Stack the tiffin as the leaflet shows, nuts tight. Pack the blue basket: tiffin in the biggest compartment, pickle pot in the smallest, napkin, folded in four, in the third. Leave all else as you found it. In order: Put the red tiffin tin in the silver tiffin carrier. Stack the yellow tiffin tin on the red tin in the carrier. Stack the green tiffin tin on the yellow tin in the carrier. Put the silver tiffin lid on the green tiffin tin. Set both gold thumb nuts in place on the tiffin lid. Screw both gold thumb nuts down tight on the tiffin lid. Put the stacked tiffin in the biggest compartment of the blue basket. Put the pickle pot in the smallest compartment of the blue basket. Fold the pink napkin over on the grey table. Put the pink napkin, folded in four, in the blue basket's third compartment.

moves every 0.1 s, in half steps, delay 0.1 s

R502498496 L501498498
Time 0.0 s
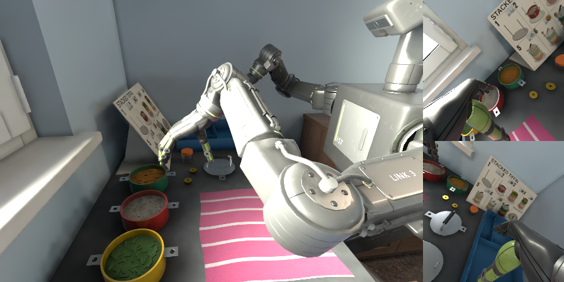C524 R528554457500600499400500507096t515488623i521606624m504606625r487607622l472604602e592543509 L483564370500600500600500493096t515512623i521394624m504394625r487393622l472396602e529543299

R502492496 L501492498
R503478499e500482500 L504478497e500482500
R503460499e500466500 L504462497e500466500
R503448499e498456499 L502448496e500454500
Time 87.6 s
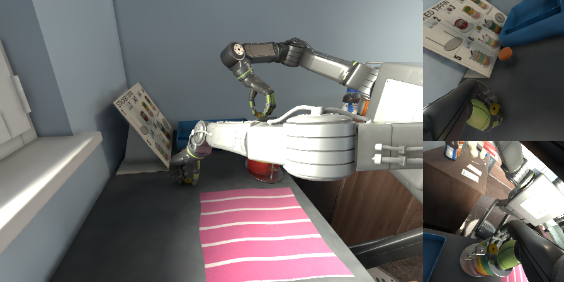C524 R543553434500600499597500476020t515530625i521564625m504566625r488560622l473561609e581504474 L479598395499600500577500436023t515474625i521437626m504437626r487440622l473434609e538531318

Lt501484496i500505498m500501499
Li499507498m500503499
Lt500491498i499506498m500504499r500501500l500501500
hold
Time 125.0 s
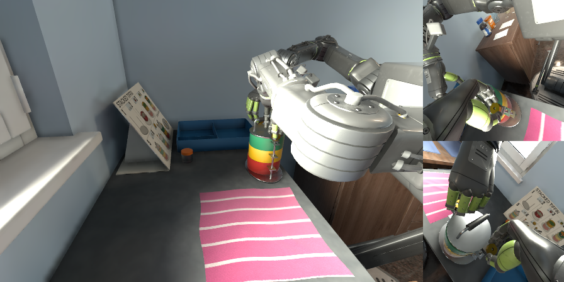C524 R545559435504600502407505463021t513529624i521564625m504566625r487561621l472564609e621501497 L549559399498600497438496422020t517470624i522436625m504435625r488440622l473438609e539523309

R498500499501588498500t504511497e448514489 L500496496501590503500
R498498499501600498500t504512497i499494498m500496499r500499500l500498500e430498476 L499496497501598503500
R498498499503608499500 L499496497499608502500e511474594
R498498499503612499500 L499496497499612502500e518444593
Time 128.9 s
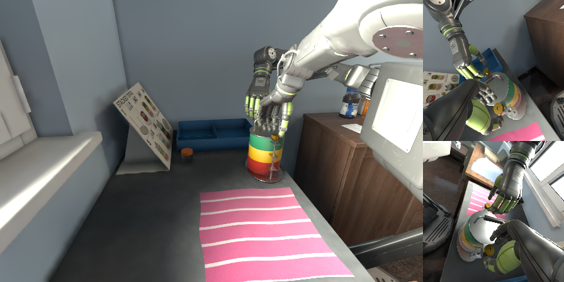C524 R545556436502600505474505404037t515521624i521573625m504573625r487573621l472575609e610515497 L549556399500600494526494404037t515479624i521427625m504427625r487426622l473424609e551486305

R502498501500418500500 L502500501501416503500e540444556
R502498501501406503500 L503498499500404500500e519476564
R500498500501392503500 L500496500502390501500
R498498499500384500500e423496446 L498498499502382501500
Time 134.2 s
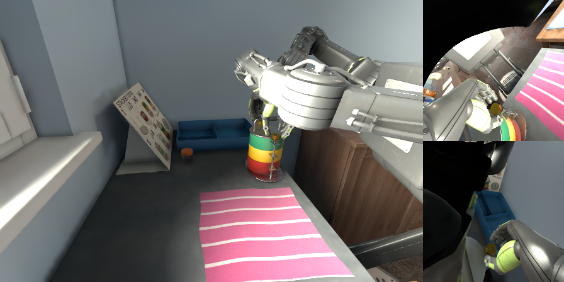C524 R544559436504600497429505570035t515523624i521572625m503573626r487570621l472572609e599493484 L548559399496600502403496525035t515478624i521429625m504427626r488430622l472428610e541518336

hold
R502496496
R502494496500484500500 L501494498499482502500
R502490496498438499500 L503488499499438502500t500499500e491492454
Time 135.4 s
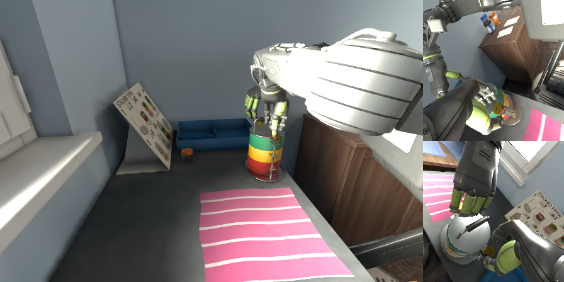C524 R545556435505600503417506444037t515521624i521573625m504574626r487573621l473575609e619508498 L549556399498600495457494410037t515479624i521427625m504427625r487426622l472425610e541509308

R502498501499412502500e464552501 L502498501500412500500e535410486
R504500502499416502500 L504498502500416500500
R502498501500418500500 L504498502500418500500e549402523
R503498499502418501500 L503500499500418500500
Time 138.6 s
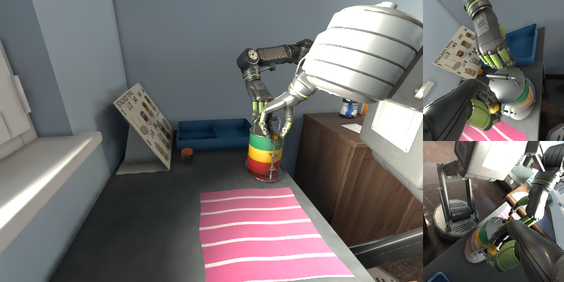C524 R545559437498600506537506407021t515530624i521565625m504566625r487561621l472563609e599505489 L550559400505600497579494439020t516469624i521435625m504434626r488440622l472438610e543501314

Rt501508498 L498498499
R502498501
Rt498507498i500495499 Lt502488497i499504499
Rt499506499i500496499 Lt502490498i500503499m500504499
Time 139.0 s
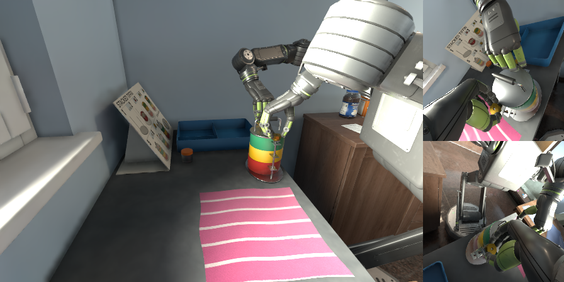C524 R545559437497600505561506421020t516530624i521565625m504566626r488560621l472562609e594505486 L550559401506600498592494461020t514471624i521437625m504435625r488441622l472439610e544498320

Rt500502500i500498500m500499500 Lt500496499i500501499m500501499
Rt501499500i500501500m500501500r500501500l500501500 Lt499501500i500499500m500499500r500499500l500499500
R501498498t501497500i500503500m500503500r500503500l500503500 Lt499503500i500497500m500497500r500497500l500497500
Rt501495500i500505500m500505500r500506500l500506500 Lt499505500i500495500m500495500r500494500l500494500
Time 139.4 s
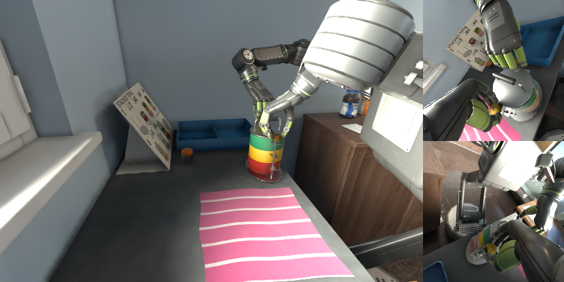C524 R545559437497600505561506421023t516529624i521566625m503568626r488560621l472562609e594505486 L549559400506600498592494462022t515473624i521436625m504434625r488440622l472438610e544498320

Rt500492500i500507500m500506500r500511500l500511500 Lt500507500i500492500m500493500r500490500l500487500
Rt499494500i500504500r500510500l500510500 Lr500490500l500490500
Ri500502500m501502499l500507500 Lt501503500r500492500l501492499
Rt499498500r500503500
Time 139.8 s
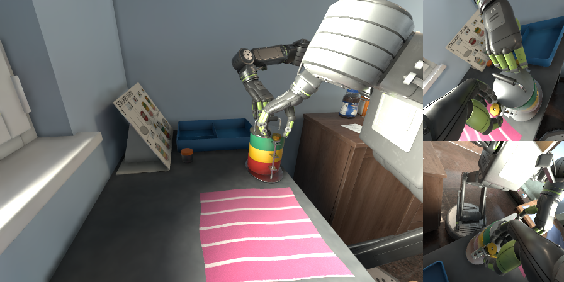C524 R545559437497600505561506421036t516522624i521572625m503574626r487572621l472574609e594505486 L549559401506600498592494462036t514479624i521428625m504427625r488429622l472426610e544498320

hold
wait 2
R501496498500498500500 L503496499501496503500
R500496500494476493500 L504494497502468510500
R499496502488452488500 L504494497502436519500
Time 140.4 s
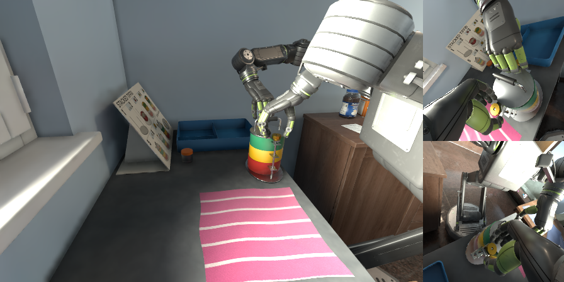C524 R545559437497600505562506421037t516521624i521572625m504574625r487573621l472575609e594505486 L549559401505600498593495463037t515480624i521428625m504427626r487427622l473424609e544498320

R497496501490440489500e453508463 L500494500501420516500e524476584
R498492499496436494500 L499490502499418506500
R501492498501436498500 L498492499499418502500
R502494496500440500500e472494469 L499496497499420502500
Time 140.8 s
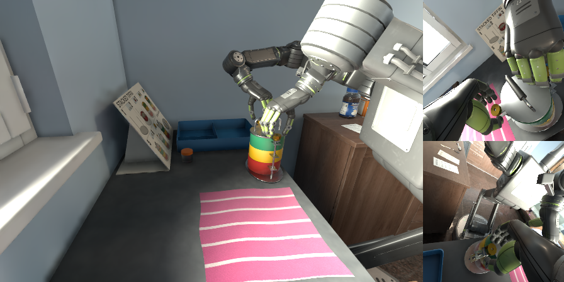C524 R545558437503600498588496453037t516521624i521572625m504574625r487573621l472575609e585506479 L549558401497600499599503516037t515480624i521428625m504427626r487427622l473424609e548494336

R501498498500462500500 L501498498500448500500
R501498498502486501500 L501498498500480500500
hold
R502496496500500500500
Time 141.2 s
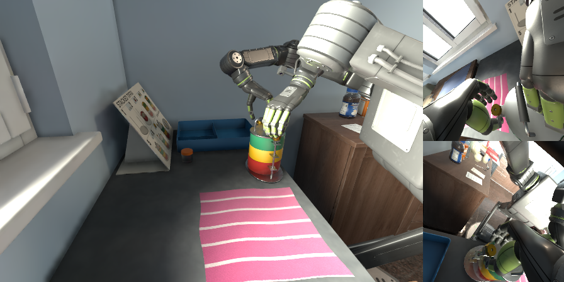C524 R545558437504600499598496480037t515521624i521572625m504574625r487573621l472575609e581506475 L549557401497600498585504552037t515480624i521428625m504427626r487427622l473424609e551495344

hold
hold
hold
L503496499
hold
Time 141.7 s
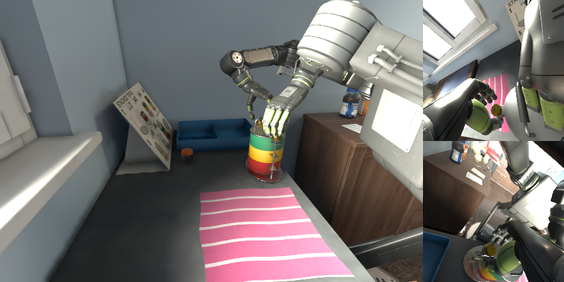C524 R545558437504600499598496480037t515521624i521572625m504574625r487573621l472575609e581506475 L548558401497600498585504552037t515480624i521428625m504427626r488427622l473424609e551495344

hold
hold
R500504496t500510500i500490500m500490500r500490500l500489500 L502504496500502500500t500489500i500509500m500511499r500511500l500512500
R499508493t500512500i500489500m500489500r500489500l500488500 L503510495503504499500t500488500i500510500m500512499r500512500
R501510494t500508500i500495500m500492500r500493500l501495500 L503512495t500495500i500505500m500504500r500505500l500505500
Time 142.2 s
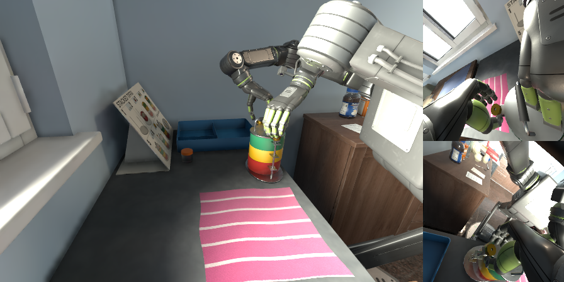C524 R544559437504600499598496480028t515525624i521567626m504569625r487568621l472569609e581506475 L549558401497600498586504551027t515475624i521432625m504432625r487432622l472430609e551495344

R500506496501500503500t500506499i499498499m500500499r500497500l501498500 L502508496500500500500t501495499m500500499r500502500l500502500
R499506497t501517494i499491497m500498498 Lt501494498i499500499
Rt503529488i499484494m500494497 L501502498t501491498i499504499m500504499r500504500l500504500
Rt503528487i499483494m500492497 L501502498t501491498
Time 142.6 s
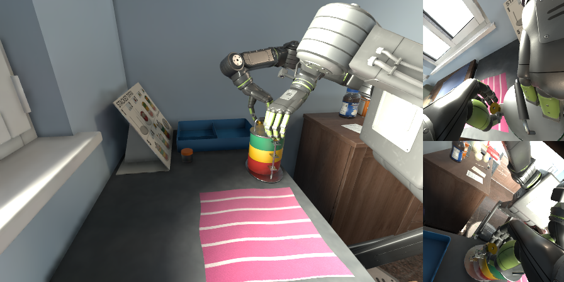C524 R544560437503600500598497480020t516531624i521565625m504567624r487563621l473565609e580506475 L549560400497600498586503550022t515471624i521435625m504433625r487437622l472435609e550496344

R502502496t503529487i499481493m500489497r500498500l500498500 Lt501490497i500505499m500505499
Rt502528488 Lt501489497
Lt501488497i500505499m501505499
Lt501487497i500506499m501506499
R502500496500504500500 L501500498500504500500t501486496
R502500496500522500500 L502500496500524500500t501484495i499507498m500507498l500501500
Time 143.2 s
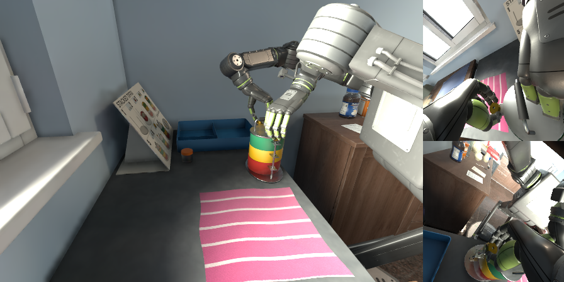C524 R544560437503600500598497480018t516532623i522565625m504566625r487561621l473563609e580507475 L549560400497600498586503550020t515470624i521436625m504434625r487440622l473437609e550496344

R504500497500544500500 L502500496502544501500t501483495i499508498m500508498r500501500
R504500495500556500500e528500529 L504500497502554501500t501482494i499509497e490490460
R504500495500558500500 L504500497500556500500t500481494m501508497
R503500495499556502500 L504500495500558500500t500480493i500510497
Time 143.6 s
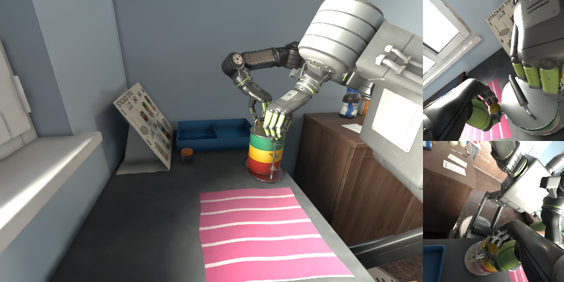C524 R545560437503600499587497450018t516532623i522564625m504566625r487561621l473563609e584507479 L549560400496600500598504521019t516470624i521436625m503435626r487440622l472438609e548495338

R503500495499552502500 L504500495501554498500t500479493
R503500495500534500500e526502521 L502500496501534498500t500478492i500511496m501509497
R503500495498514499500
Lt500476491i499512496
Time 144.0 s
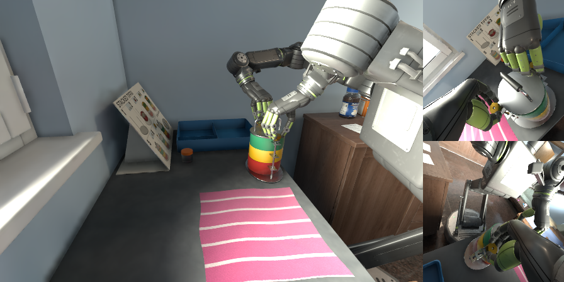C524 R545560437502600498568497427018t516532623i522564625m504566625r487561621l473563609e590507485 L550560400497600500600503491019t516469624i521437625m504434625r487441622l472438609e546495329

hold
R501500494500504500500 L502500496502504501500t500474490i499513496m501510496
R501500494500524500500 L502502496502524501500t501473490m501511496
R503500493500544500500e535498523 L503502495500544500500t501472489i499514495e492504456
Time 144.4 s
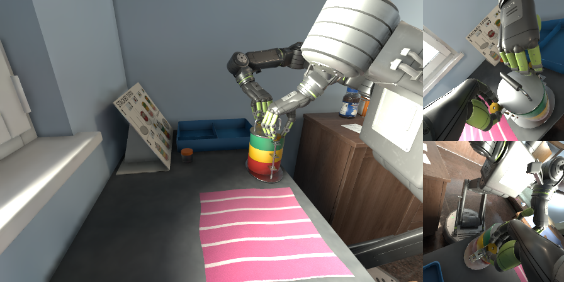C524 R545560437503600498565497424018t516532623i522564625m504566625r487561621l473563609e591508485 L550560400496600501599504487018t516469624i521437625m504434625r487441622l472438609e546495329

R503500493499554502500e545498530 L503502495500554500500
R503500493499556502500e548498529 L501502494500558500500t501470488i499515495m500512496
R502502492500558500500 L502502492500558500500t501470487i499516494m500512495
R502502492500554500500 L502502492502552501500t501469486
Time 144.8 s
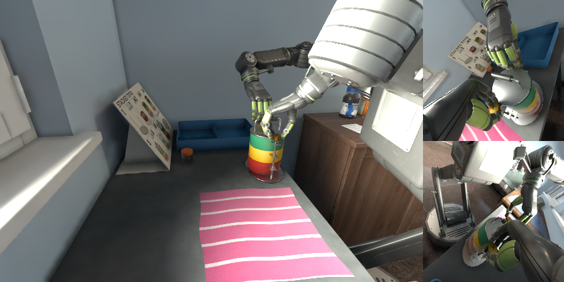C524 R545560437501600497532497405018t516531624i522564625m504566625r487561621l473563609e599507490 L550560400497600502586504450018t516469624i521437625m504434625r487441622l472438609e544497318

R501500494500534500500t501530487i499483494 L500502496502534501500
hold
L499502497
hold
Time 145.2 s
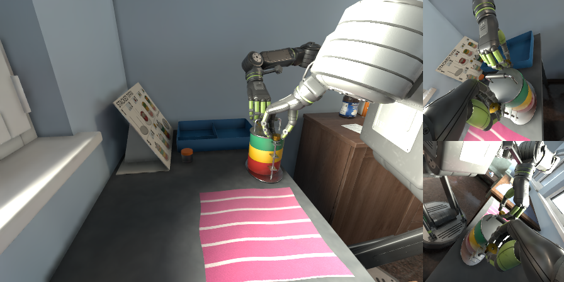C524 R545560436500600497512497401018t515531624i522564625m504566625r487561621l473563609e605508494 L550560400496600503575505433018t516468623i520436625m503434625r487441622l472438609e543500310

R501502494499504502500 L499502497500504500500t500470487i500518494m502513495
R501502494499524502500 L500502496498524499500
R501500494500544500500 L500502496499544497500e500514462
R502500492500554500500 L501502494501554498500
R500500491500556500500e544494514 L501502494500556500500
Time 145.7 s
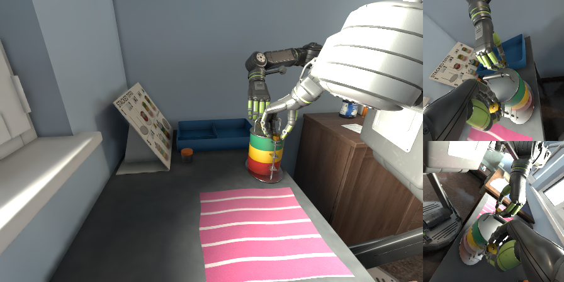C524 R545560436499600497495497400018t514531623i522563625m504566625r487561621l473563609e610508496 L550560399497600503562504422018t516468624i521437625m504434625r487441622l472438609e543502306

R500502491498556499500e543490511 L501502494500558500500t500471488i499517494
R499500493497552501500t505531487e537500511 L500502496501554498500
R501500494499534502500 L499502497501534498500
hold
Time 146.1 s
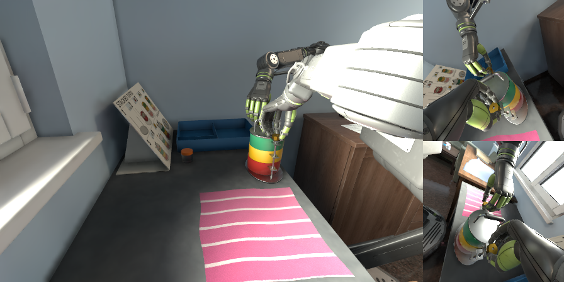C524 R545560436498600497457497410018t512531623i522562624m504566625r487561621l473563609e618507498 L550560399499600504526504404018t515468624i521437625m504434625r487441622l472438609e543506298

Rt507531487i498485495m501490496
hold
R500500496498504499500 L499502497500504500500t500471488i499515494
R501502494498524499500 L500502496500524500500
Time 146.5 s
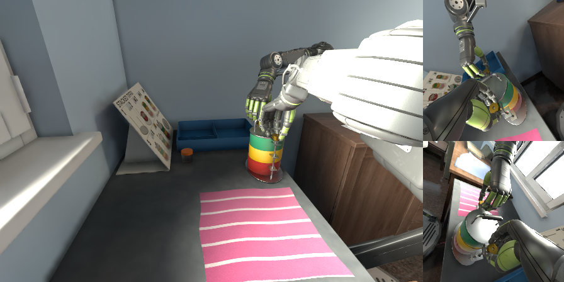C524 R545560436497600497451496413018t513531623i522563625m504566625r487561621l473563609e619507498 L550560399499600504521504402018t515469624i521437625m504434625r487441622l472438609e543507298

R501502494501544498500e519508507 L500502496500544500500
R501502494501554498500 L498500495500554500500
R501502494500556500500e514508504 L498500495500558500500t501470487i499516494
R501502494500556500500 L497500496501558498500
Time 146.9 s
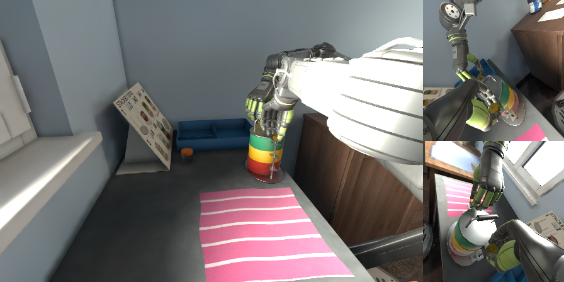C524 R545560436498600498430497429018t513531623i522563625m504566625r487561621l473563609e623508499 L550560398500600504495504400018t514468624i521437625m504433625r487441622l472438609e542512297

R501502494500552500500t507531487i498484494 L499500497501554498500
R500502496500534500500 L499500497500534500500
hold
L501500498500502500500
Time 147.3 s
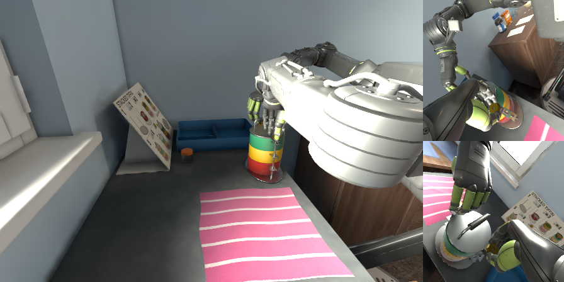C524 R545560435497600499410496457019t514531624i521563625m504566625r487561621l473563609e623507499 L550560398501600504460504408018t514468624i521437625m504433625r487441622l472438609e540520301

hold
R500502496500504500500 L501500498500504500500
R500502496500524500500 L498500499500522500500
R500502496500544500500 L496500498501544498500e493518534
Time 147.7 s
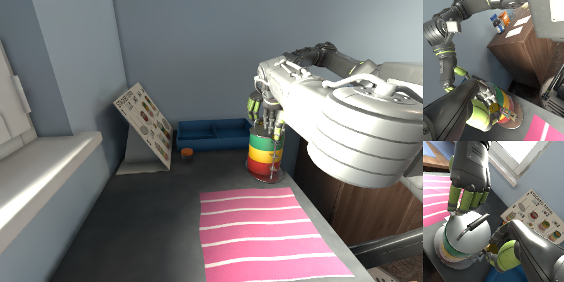C524 R545560435496600499409496459018t515531624i520563625m504566625r487561621l473563609e623507499 L550560398501600504458504409018t514468624i521437625m504433625r487441622l472438609e540520301

R500502496500554500500 L496500498501554498500
R499502497500556500500 L496500498500556500500
R499502497500558500500 L496500498500558500500
R499502497500554500500e455462472 L496500498500554500500t502470487m500515494
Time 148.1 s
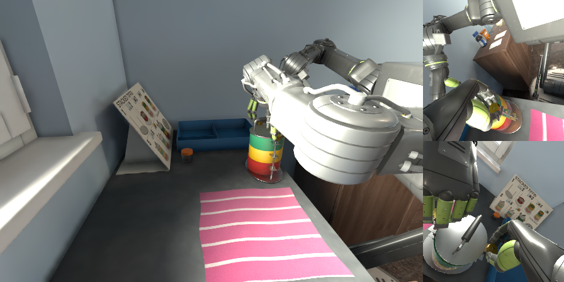C524 R545560435496600500400496493018t515531624i520564625m504566625r487561621l473563609e619503497 L549560398503600503429504430018t514468624i521437625m504433625r487441622l472438609e539524309

R499500497500534500500 L498500499500534500500
hold
hold
hold
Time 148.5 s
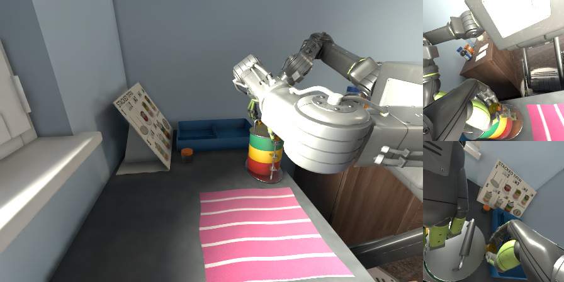C524 R544560435496600501402496518018t515532624i520564625m504566625r487561621l473563609e613498493 L549560398504600502413504450018t515468624i521437625m503434625r487441622l472438609e538525316

R501504498501520498500 L498498499501518503500
R500504500501538498500 L497498501501538503500e502494538
R500504500501546498500 L496498500500544500500
R500504500501548498500 L496498500500546500500
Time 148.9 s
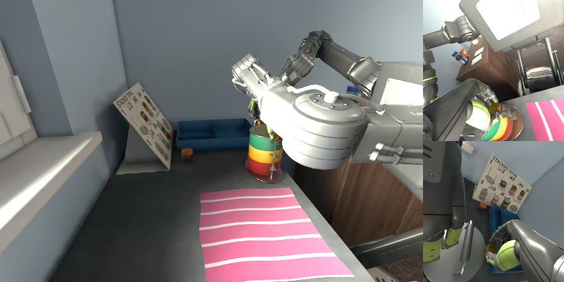C524 R544560435496600501405496531018t515532624i520564625m504566625r487561621l473563609e609496491 L549560398503600502407503462018t515468624i521436625m503434625r487441622l472438609e538525320

R500504500501548498500e452470460 L497498501500546500500
R500504500501544498500 L497498501499542502500t500471488i500517494
R500504500503528499500 L497498501501528503500
hold
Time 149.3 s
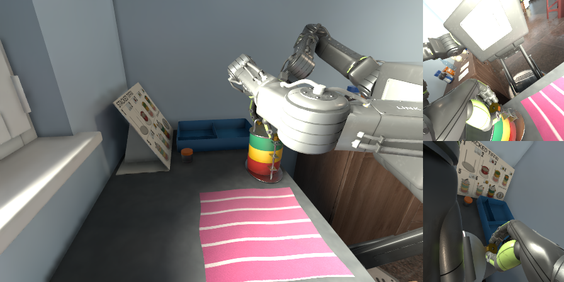C524 R544560435498600502421497561018t516532624i520564625m504566625r487561621l473563609e600490483 L548560398504600500400504494018t515468624i521436625m503434625r487441622l472438609e540525330

L500498500
hold
R501498498500500500500
hold
Rt503530487
hold
R501498498
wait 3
Rt503528488i500483494 Lt501473489i498516494
R503500499t501514496i500492498m500495499 Lt500487496i499508498m501507498
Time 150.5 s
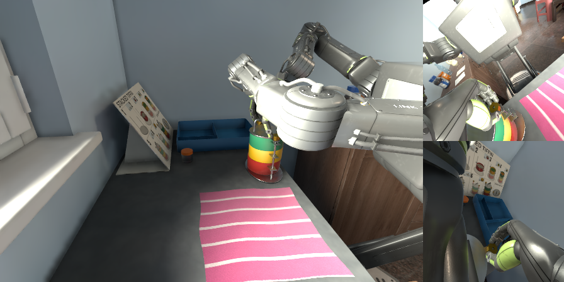C524 R544560435498600503423496564018t515532624i521564625m504566625r487561621l473563609e599490482 L548560398503600500400503499018t515468624i522436625m503434625r487441622l472438609e540525331

R502502501t500499500i499500500m500501500 Lt500501500i500499500m500499500
R502504501t500498500i499502500m500502500r500503500l500503500 Lt500502500i500498500m500498500r500497500l500497500
Rt500496500i500504500m500504500r500505500l500505500 Lt500504500i500496500m500496500r500495500l500495500
Rt500491500i500509500m500509500r500511500l500511500 Lt499510500i500492500m500492500r500490500l500489500
R503498499500502500500t500490500i501508500m500505500r500510500l500510500 Lt500510500i499491500r500490500l500489500
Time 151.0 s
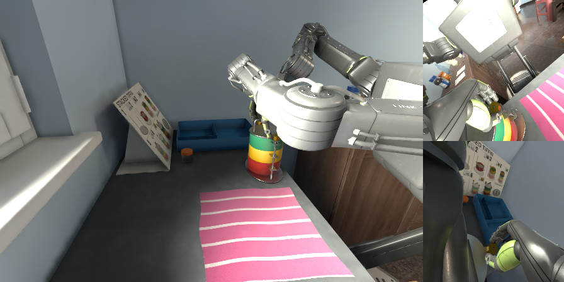C524 R544561435498600503423496564026t515528624i520568625m504569625r487565621l473567609e599490482 L548560398503600500400503499025t515472624i523432625m503430626r487437622l472434609e540525331

Rt500490500i500504500m500502500 Lt500506500i499495500m501498499r500491500
R502498496500500500500t500493500 Li499500500
Rt500498500i500499500 Lm501502500
Rt500502501
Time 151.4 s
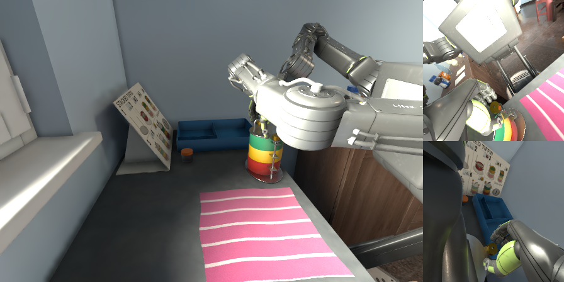C524 R544561435498600503424497564041t515517624i520573625m504573625r487573621l473575609e599490482 L548560398503600500400503499038t515479624i522426625m504426625r487426622l472425609e540524331

R503494499500472500500t500503501 L501494498500472500500
R503490499498428499500t500503501 L503488499498428499500
R504488497498404499500t500502500e591552569 L505486498498404499500e489496406
R505488498499404502500e587554559 L505488498500402500500e497486403
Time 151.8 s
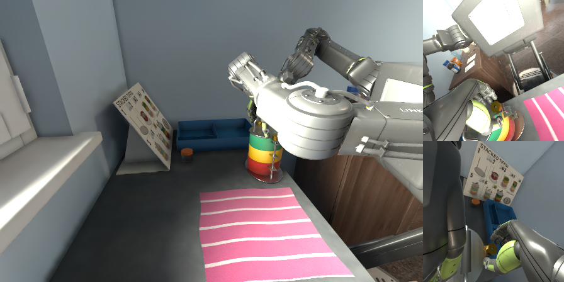C524 R544560435498600501407498536038t515520625i521573625m504573625r487573621l473575609e605494488 L548559398503600501406503466037t515479624i521427625m504427625r487426622l472425609e539525325

R505490498499408502500e573552543 L504492497500408500500e504480411
R501492498499414502500 L504494497501414498500e508478422
R500496500499420502500 L503498499502420501500
R502496501499424502500 L504498502502422501500e515450450
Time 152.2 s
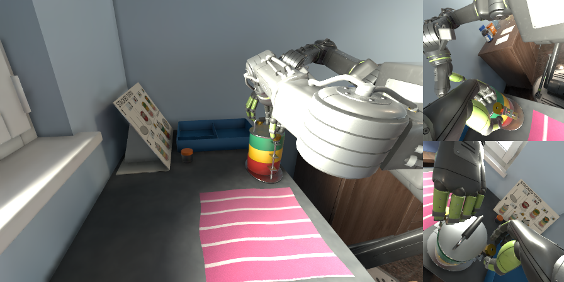C524 R545558435498600500404498471037t515521625i521573625m504573625r487573621l473575609e621504498 L549557398502600502448503415037t515479624i521427625m504427625r487426622l472425609e539521306

R502498501500424500500e499542511 L504498500500422500500
R502496501500422500500e481546507 L504498500500422500500
R502500501500422500500e467542500 L502500501500422500500
R500498500499422502500 L502498501500422500500
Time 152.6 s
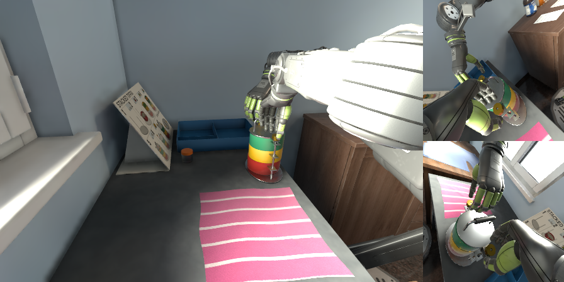C524 R545558436499600498435498424037t515521625i521573625m504573625r487573621l473575609e621512500 L549558399499600503502503400037t515479624i521427625m504427625r487426622l472425609e543508298

R502498501500422500500 L503498499500424500500e508464521
R502496501500418500500 L503498499500418500500e489506537
R500498500500408500500 L502498501502406501500e484514563
R498498499500400500500 L501498503502398501500
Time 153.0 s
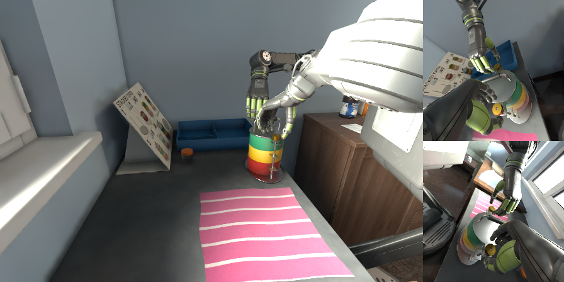C524 R545558436500600497489497401037t515521625i521573625m504573625r487573621l473575609e611516498 L549558399498600502558503418037t515479624i521427625m504427625r487426622l472425609e544501303

R500500500500394500500 L500498504500392500500
R502498501500394500500 L501498503497390501500e520460618
R500498500500392500500e418492439 L502496501497390501500e532458616
R501496498500394500500 L502496501499392502500e528486606
